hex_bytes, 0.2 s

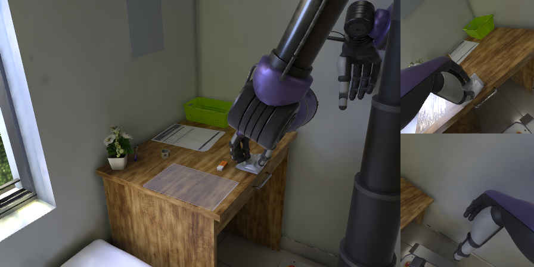R 547 429 1271, 0 100 0, 52 0 86, 118, tips 16 -21 214, 37 123 219, 7 123 219, -22 124 213, -48 128 191. L 211 666 1217, -3 100 5, 75 5 -66, 44, tips 29 -64 218, 37 -134 219, 7 -134 219, -22 -135 213, -48 -139 191. Camera 1445, -1 41 91, 100 2 0

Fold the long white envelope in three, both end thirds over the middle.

8008008008008008004BD8008008008008008008008008008008008008008008007FD7FE73A800800800AEF800800800800800800800800800800800800800800800
